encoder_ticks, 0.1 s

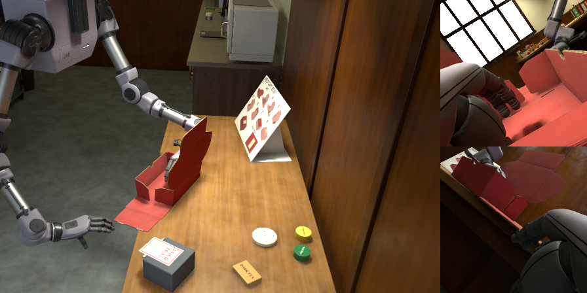R joints -15 30 60 134 -60 -127, 301 -311 736, 45 43 -78, 56 54 62, 96, tips 15 -12 123, 26 105 125, 5 106 126, -16 106 122, -40 102 103. L joints 24 -4 51 66 -87 -102, 452 8 813, -7 -55 -83, 3 83 -55, 48, tips 16 -18 124, 24 -81 125, 5 -80 126, -14 -81 121, -35 -81 109. Torso joints 561. Base. Camera 1014 -1306 1763, -24 84 -49, 95 30 5
1882,2386,2734,3578,1367,598,96,15,-12,123,26,105,125,5,106,126,-16,106,122,-40,102,103,2320,1998,2632,2805,1060,887,48,16,-18,124,24,-81,125,5,-80,126,-14,-81,121,-35,-81,109,561,0,0,2048

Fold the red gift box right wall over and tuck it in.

1957,2349,2609,3552,1318,554,96,15,-13,123,26,105,125,5,106,126,-16,106,122,-39,102,103,2346,2004,2562,2839,1052,851,58,13,-7,124,24,-81,125,5,-80,126,-14,-80,121,-35,-80,109,560,0,0,2048
